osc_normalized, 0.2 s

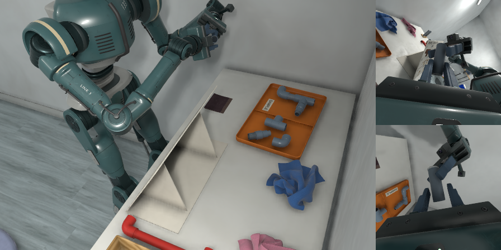R 362 237 1118, -1 96 -29, -38 27 89, 43. L 334 256 1103, 42 -90 -14, -64 -40 65, 26. Base. Camera 977 -739 1726, -46 59 -66, 82 57 -7

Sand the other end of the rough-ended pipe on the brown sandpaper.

[-0.002, -0.002, -0.001, 0.000, 0.000, 0.000, 0.95, 0.000, 0.000, 0.000, 0.000, 0.000, 0.000, 0.99, 0.000, 0.000, 0.000]
